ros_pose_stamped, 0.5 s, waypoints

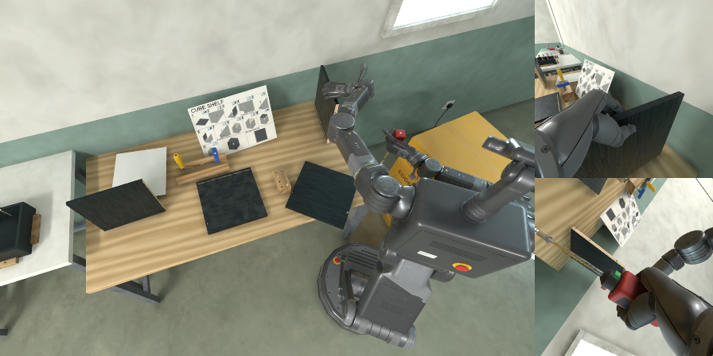R 468 186 1035, 95 32 0, -32 95 0, 0, tips 15 35 120, 21 53 123, 5 44 119, -12 50 121, -28 104 102. L 655 530 1033, 52 38 -77, 34 -91 -22, 6, tips 23 -34 124, 20 -57 125, 3 -53 124, -12 -50 121, -27 -51 109. Base. Camera -492 408 2033, 47 19 -86, 36 -93 -2
right_pose: {position: {x: 0.4684, y: 0.1856, z: 1.0349}, orientation: {x: -0.115, y: 0.698, z: 0.116, w: 0.697}}
right_gripper: {position: 0.0000}
right_thumb: {thumb_x: 0.0147, thumb_y: 0.0348, thumb_z: 0.1200}
right_index: {index_x: 0.0206, index_y: 0.0526, index_z: 0.1231}
right_middle: {middle_x: 0.0050, middle_y: 0.0436, middle_z: 0.1194}
right_ring: {ring_x: -0.0116, ring_y: 0.0496, ring_z: 0.1212}
right_little: {little_x: -0.0285, little_y: 0.1041, little_z: 0.1024}
left_pose: {position: {x: 0.6550, y: 0.5305, z: 1.0325}, orientation: {x: -0.930, y: -0.134, z: -0.302, w: 0.159}}
left_gripper: {position: 0.0062}
left_thumb: {thumb_x: 0.0226, thumb_y: -0.0337, thumb_z: 0.1239}
left_index: {index_x: 0.0196, index_y: -0.0566, index_z: 0.1251}
left_middle: {middle_x: 0.0030, middle_y: -0.0532, middle_z: 0.1242}
left_ring: {ring_x: -0.0121, ring_y: -0.0500, ring_z: 0.1206}
left_little: {little_x: -0.0272, little_y: -0.0506, little_z: 0.1086}
base: {forward: 0.0000, left: 0.0000, turn_left: 0.000}

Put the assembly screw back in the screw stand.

right_pose: {position: {x: 0.4675, y: 0.1852, z: 1.0358}, orientation: {x: -0.115, y: 0.699, z: 0.115, w: 0.696}}
right_thumb: {thumb_x: 0.0175, thumb_y: 0.0655, thumb_z: 0.1070}
right_index: {index_x: 0.0185, index_y: 0.0275, index_z: 0.1101}
right_middle: {middle_x: 0.0050, middle_y: 0.0433, middle_z: 0.1193}
right_ring: {ring_x: -0.0113, ring_y: 0.0472, ring_z: 0.1204}
right_little: {little_x: -0.0295, little_y: 0.1021, little_z: 0.1029}
left_pose: {position: {x: 0.6547, y: 0.5297, z: 1.0269}, orientation: {x: -0.929, y: -0.133, z: -0.304, w: 0.162}}
left_gripper: {position: 0.0000}
left_thumb: {thumb_x: 0.0181, thumb_y: -0.0777, thumb_z: 0.0979}
left_index: {index_x: 0.0195, index_y: -0.0296, index_z: 0.1102}
left_middle: {middle_x: 0.0049, middle_y: -0.0415, middle_z: 0.1177}
left_ring: {ring_x: -0.0116, ring_y: -0.0470, ring_z: 0.1192}
left_little: {little_x: -0.0271, little_y: -0.0505, little_z: 0.1085}
base: {forward: 0.0001, left: 0.0000, turn_left: 0.000}
